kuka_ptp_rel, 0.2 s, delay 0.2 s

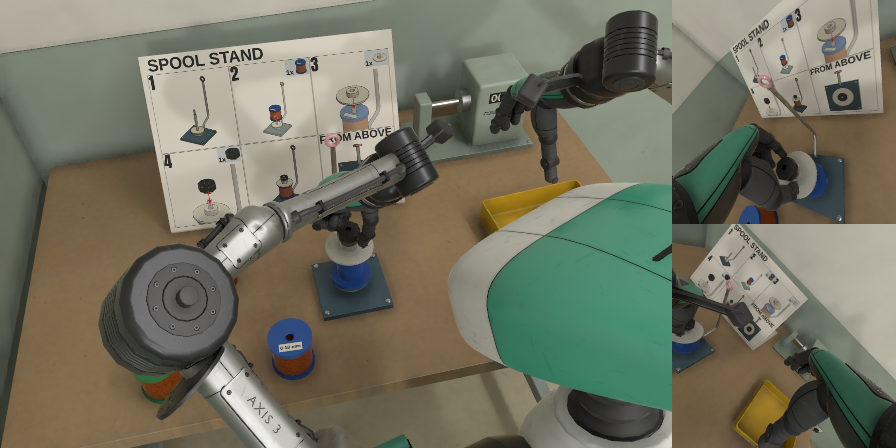R joints 113 48 -46 120 79 -116 61, 471 -160 251, 0 0 -100, 100 0 0, 96, tips 15 -12 123, 21 106 124, 4 106 125, -13 107 122, -28 104 102. L joints 154 28 -115 110 89 -84 102, 540 71 133, 0 1 -100, -90 -44 -1, 23, tips 14 -21 124, 15 -73 125, 6 -44 74, -10 -40 66, -21 -39 59. Torso joints 104. Base. Camera -39 310 795, 65 -25 -72, -40 -91 -5

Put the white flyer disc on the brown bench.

L: PTP_REL {A1 -1.86, A2 5.47, A3 1.60, A4 1.96, A5 -1.06, A6 6.29, A7 -13.97}
